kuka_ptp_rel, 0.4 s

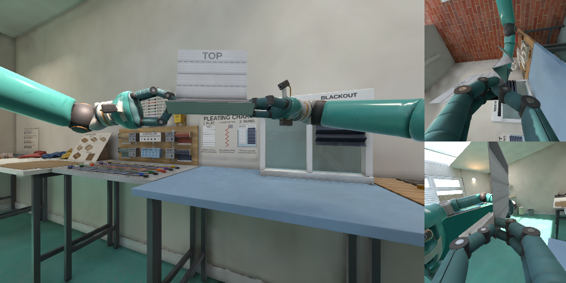R joints 90 48 -35 54 -25 89 -162, 593 -89 1077, -28 96 5, 95 28 -9, 0, tips 0 -5 145, 12 6 146, -12 7 145. L joints 111 71 -96 80 30 66 57, 576 90 1074, -5 -99 14, 16 -15 -98, 0, tips 0 1 142, 12 -1 145, -12 -3 145. Torso joints 386. Base. Head 0 0. Camera 186 0 983, 100 0 0, 0 -100 0

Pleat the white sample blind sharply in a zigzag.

R: PTP_REL {A1 -0.23, A2 -0.59, A3 -0.47, A4 -0.70, A5 1.67, A6 -0.28, A7 5.03}
L: GRIP(0.2)
L: SET_middle({middle_x 0.0, middle_y 0.1, middle_z -1.0})
